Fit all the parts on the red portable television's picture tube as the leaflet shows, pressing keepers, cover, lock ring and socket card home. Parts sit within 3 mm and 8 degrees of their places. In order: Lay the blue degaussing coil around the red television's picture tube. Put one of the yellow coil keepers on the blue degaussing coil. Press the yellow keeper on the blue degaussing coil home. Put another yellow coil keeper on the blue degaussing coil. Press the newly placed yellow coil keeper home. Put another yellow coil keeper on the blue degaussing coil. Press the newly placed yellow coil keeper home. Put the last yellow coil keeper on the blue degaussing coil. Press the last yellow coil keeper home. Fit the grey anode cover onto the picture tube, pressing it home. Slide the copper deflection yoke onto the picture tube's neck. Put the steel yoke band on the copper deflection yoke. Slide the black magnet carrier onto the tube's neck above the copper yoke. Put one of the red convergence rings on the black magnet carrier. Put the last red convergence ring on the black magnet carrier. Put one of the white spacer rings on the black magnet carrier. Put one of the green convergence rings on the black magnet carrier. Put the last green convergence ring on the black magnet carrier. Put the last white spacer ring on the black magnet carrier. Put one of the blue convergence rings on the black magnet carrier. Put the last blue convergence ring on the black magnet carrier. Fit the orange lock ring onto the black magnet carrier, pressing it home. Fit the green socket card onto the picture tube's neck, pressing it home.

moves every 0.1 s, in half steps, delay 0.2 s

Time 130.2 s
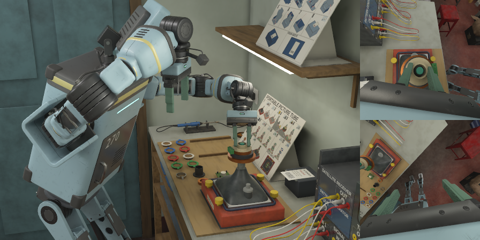C519 R495598563499600501466500406110e443577516 L553663639496582443400499505036e520633736

L500532502
L500546502
L500552502
L500554500
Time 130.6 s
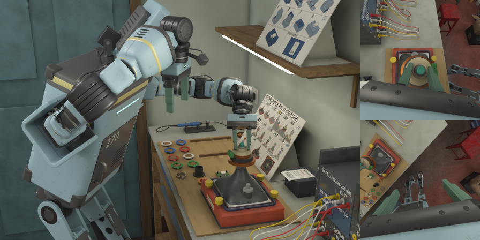C519 R495598563499600501466500406110e443577516 L553668639496582443400499505036e519635737

L500552502
L500540502e498508502
L500528502
L500516502
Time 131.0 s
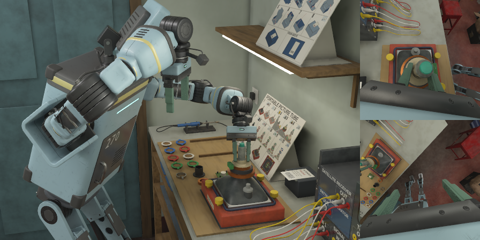C519 R495598563499600501466500406110e443577516 L553680639496582443400499506036e518640737

L500508500
hold
hold
hold
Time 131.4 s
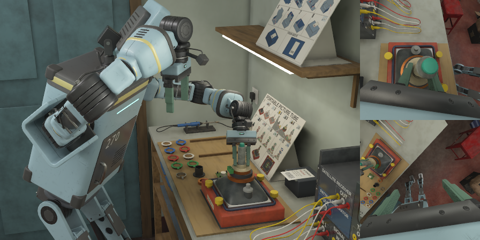C519 R495598563499600501466500406110e444577516 L553683639496582443400499505036e518640737

L500500500500500500514
hold
hold
hold
hold
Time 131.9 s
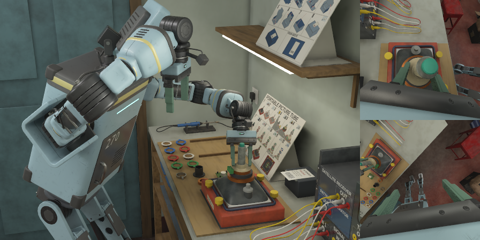C519 R495598563499600501466500406110e444577516 L553683639496582443400499505050e518640737

hold
L498488510
L498474520
L499460528
L496454534
L480470539500502500500
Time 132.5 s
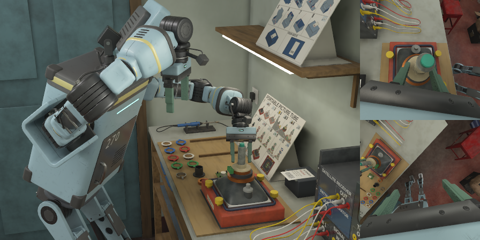C519 R495598563499600501466500406110e444577516 L553680642496582443400499505050e517639739

L461494543
L443516552500506500500
L433528561500508500509
L429540564500508502500
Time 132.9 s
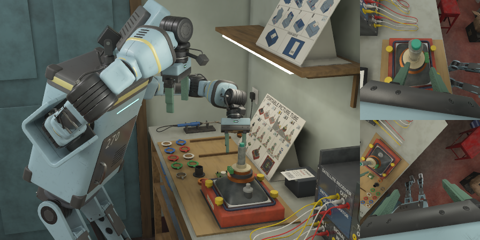C519 R495598563499600501466500406110e444577516 L547675651496582443400500507050e512636747

L429546562500510502500
L431548562500510500500
L433550561500510500500
L433552561500510500500
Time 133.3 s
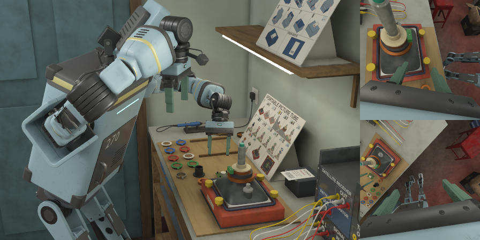C519 R494598563499600501466500406110e444577516 L531684665492582443401499514059e499633761

L433554561500510500500
L433554561500508500500
L433552563502508500500
L433550561502510500500
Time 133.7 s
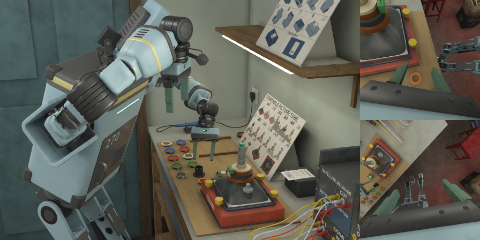C519 R494598563499600501466500406110e444577516 L516696678488582444402500521059e486626770

L433548561500510500500
L438542555500508500500
L446538551500506500500e472478509
L461532535500504500500
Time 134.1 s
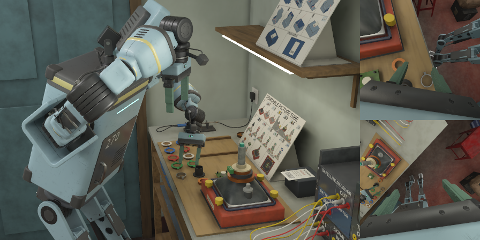C519 R494598563499600501466500406110e444577516 L501706692484582445404500527059e477618774

L480522521
L490512510
hold
hold
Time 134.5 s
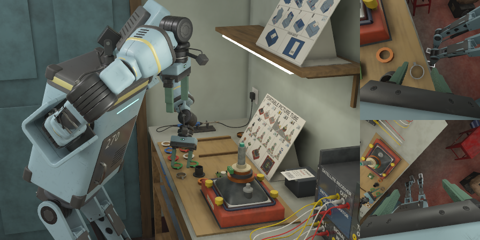C519 R494598563499600501466500406110e444577516 L494712698483582446405500530059e473615775

hold
L504512499500504502500
L507526497499506504500
L504534499
L502536500500502500500
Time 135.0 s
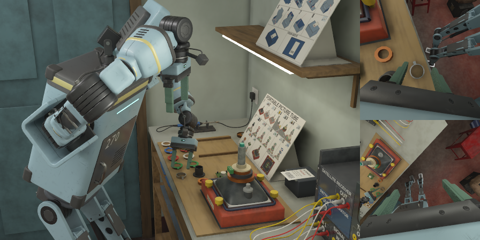C519 R494598563499600501466500406110e444577516 L494714698481582446405499532059e474616775

L500534500
L498528500
L500516500
hold
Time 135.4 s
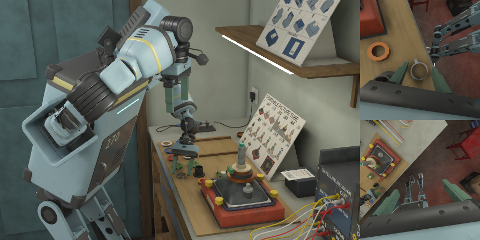C519 R494598563499600500466500406110e444577516 L495722698480582446406498533059e478621774

hold
L500500502500500500460
L500500500500500500460
L500500500500500500460
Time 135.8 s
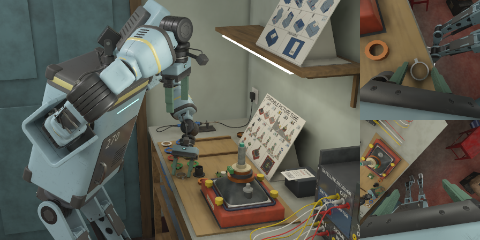C519 R494598563499600501466500406110e444577516 L495723698480582446406498533058e479623773

L500500500500500500490
L500500500500500500490
L500500500500500500490
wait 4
L502482498
L505462495
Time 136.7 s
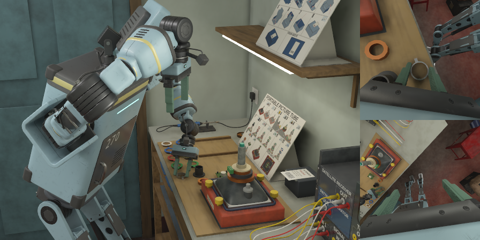C519 R494598563499600501466500406110e444577516 L495723698480582446406498533044e479623773

L517444485
L528430471
L540424459
L549424448
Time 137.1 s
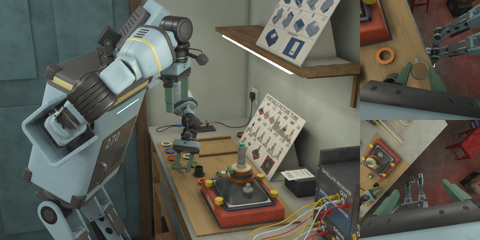C519 R494598563499600500466500406110e444577516 L497714696480582446406498533044e477619774

L554424443500500500500
L556426443
L556428441
L554428441500500500500
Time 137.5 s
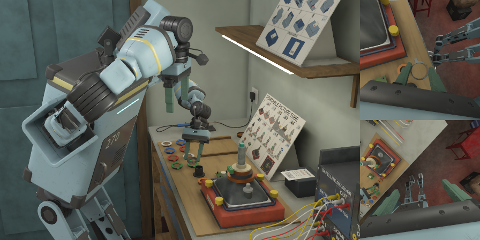C519 R494598563499600500466500406110e444577516 L508697685480582446406498533044e480620773

L556428441
L556430441e563522459
L556430441500500498500
L558430442
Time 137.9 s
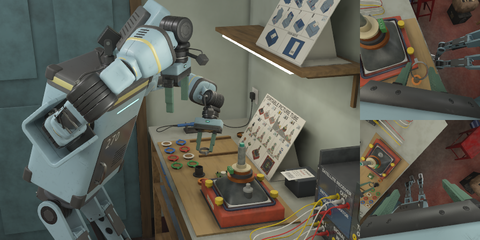C519 R494598563499600500466500406110e444577516 L521681672480582447406498533044e490627768

L556434440
L559434438
L561438436
L564444433
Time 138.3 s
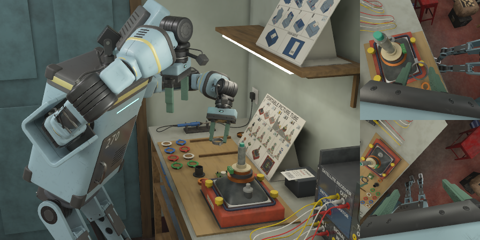C519 R495598563499600500466500406110e443577516 L533665659480582447406499533044e505631756

L564458433500498498500
L559474438
L544500453
L528526471
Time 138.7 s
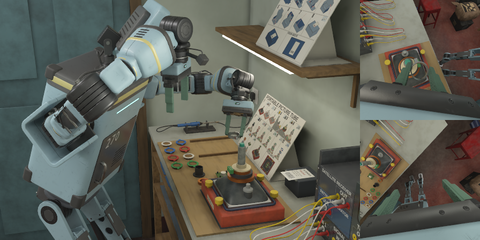C519 R495598563499600500466500406110e443577516 L547655644481583447405499532044e519631739

L512542488
L504550499
L500554502
L500554502e495514507
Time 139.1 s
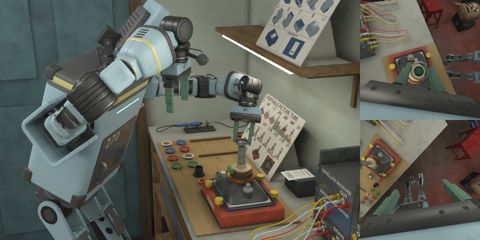C519 R495598563499600500466500406110e443577516 L553661639481583447405499532044e523633731

L500554500
L500552500
L500544502
L500534502
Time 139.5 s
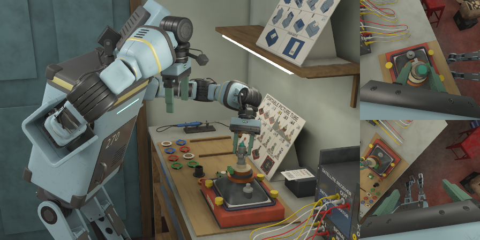C519 R495598563499600501466500406110e444577516 L552673639481583447405499532044e522637732

L500520500
L500506500
hold
hold
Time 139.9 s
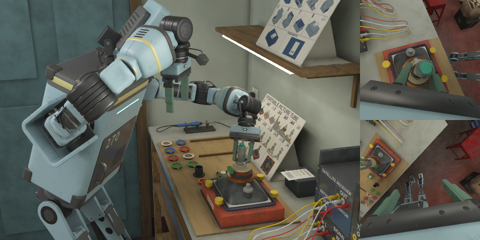C519 R495598563499600501466500406110e444577516 L553679639481583447405499532044e521640732

L500502500500502500500
L500502502
L500502502500502500500
L500504500
L500506500
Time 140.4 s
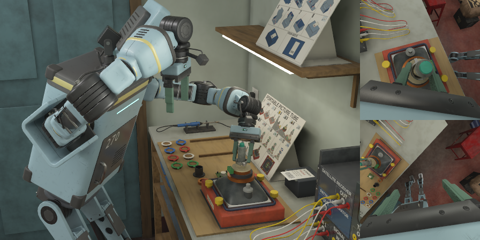C519 R495598563499600501466500406110e444577516 L552679639481583447406499533044e521640732

L500506500
L500508500
L500508500
hold
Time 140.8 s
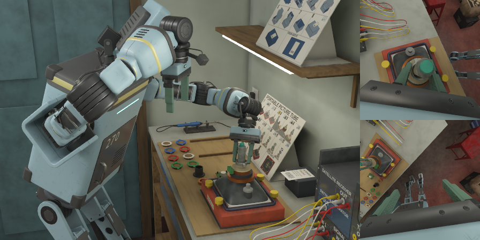C519 R494598563499600501466500406110e444577516 L552680639481583447406499533044e521640732

L500502500
hold
hold
L498504500
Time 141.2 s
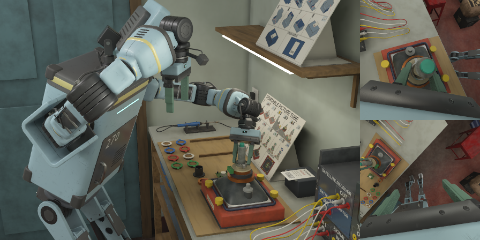C519 R494598563499600501466500406110e444577516 L552681639481583447406499533044e521641732

L498510498
L500512498
L500508500
L500504500
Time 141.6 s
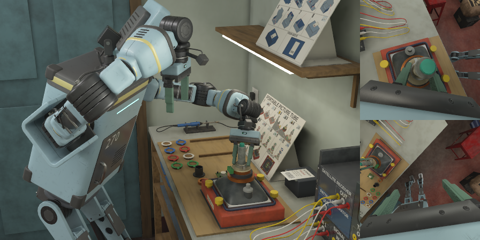C519 R494598563499600500466500406110e444577516 L552683639481583447406499533044e520641732

hold
hold
L500504500500500500513
hold
L500502500
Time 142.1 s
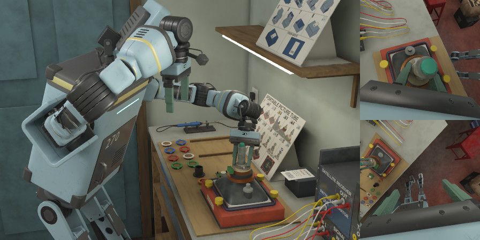C519 R494598563499600500466500406110e444577516 L552683639481582447406499533044e520642732

hold
hold
hold
L502488509
L504474519
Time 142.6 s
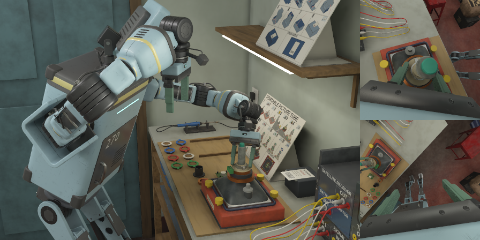C519 R494598563499600501466500406110e444577516 L552683639481582447406499533056e520642732

L509458528
L505456536
L490472541
L475496548502502500500
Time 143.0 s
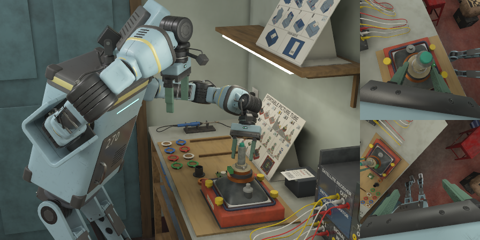C519 R494598563499600501466500406110e444577516 L554677644481582447406500533057e520640735

L460518562502506500500
L450534572502510500493
L447546577502510500500
L447550575504510499500
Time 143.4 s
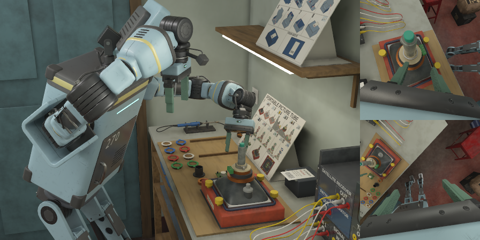C519 R495598563499600501466500406110e444577516 L547677656479583448407499536057e514637744

L449554574504512499500
L449556574504512501500
L449556574502510500500
L449556574502510498500
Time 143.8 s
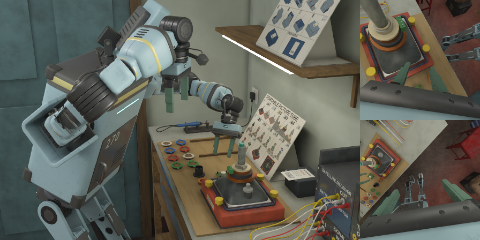C519 R494598563499600501466500406110e444577516 L535689673476584452410499544050e502636758

L449554574504510499500
L449552576504510499500
L452542570502510498500
L457532563502508500500
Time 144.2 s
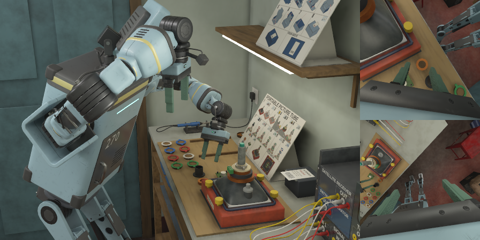C519 R494598563499600501466500406110e444577516 L524701689473586456414499551050e491631767

L467520547502506500500
L478510532
L489504516
hold
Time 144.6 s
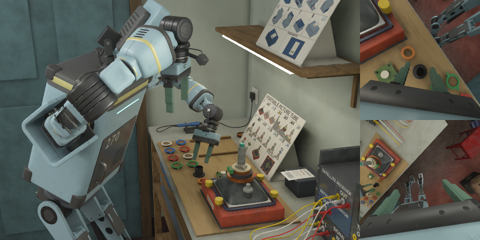C519 R494598563499600501466500406110e444577516 L515707701471586458417499555050e483624772

hold
L500514500
L500532500
L498544500502498498500
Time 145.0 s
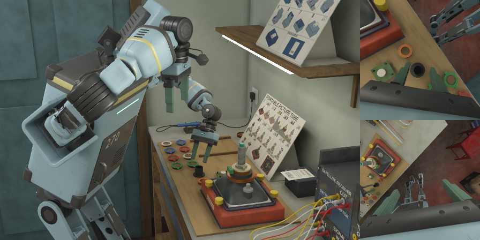C519 R494598563499600501466500406110e444577516 L514707703471586458417499555050e482623772

L498550500
L498544502
L500532500
L500516500
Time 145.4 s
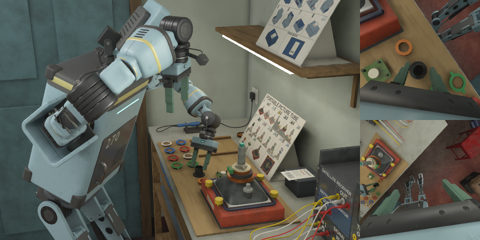C519 R494598563499600501466500406110e444577516 L514717703472587459416498555050e484627771

hold
L500500500
L500500500500500500460
L500500500500500500460
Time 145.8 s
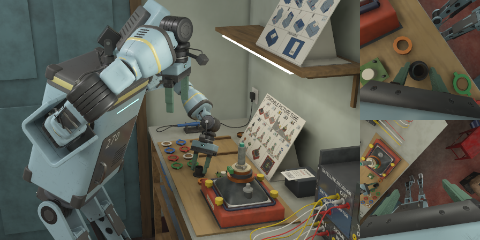C519 R494598563499600500466500406110e444577516 L514720703472587459416498555050e485629770

L500500500500500500460
L500500500500500500466
hold
hold
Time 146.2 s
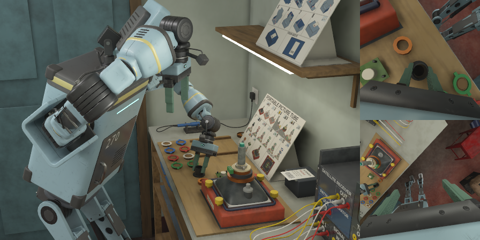C519 R494598563499600501466500406110e444577516 L514720703472587459416498554033e485629770

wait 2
L502484498
L503466496
L509448485
L517434473
L526426458
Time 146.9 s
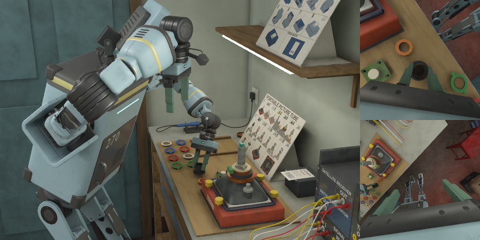C519 R495598563499600500466500406110e444577516 L514715702472587459416499554033e484627771

L530424449
L534424441
L536426440e539514477
L536428440
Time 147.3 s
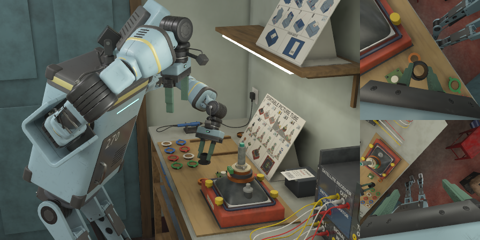C519 R494598563499600500466500406110e444577516 L521697690472587459416498554033e488628769

L536428438
L536430438
L536428440
L536428438
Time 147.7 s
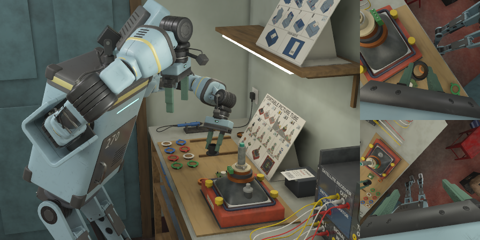C519 R494598563499600500466500406110e444577516 L528683679472587459416498554033e496630763

L537430436
L539432436
L539434434500500498500e558486432
L539438432
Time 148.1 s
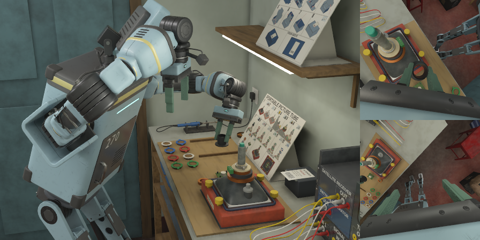C519 R494598563499600500466500406110e444577516 L537667665472587459416498554033e509633752

L540442430
L542452429500500500500
L541468433
L533492445
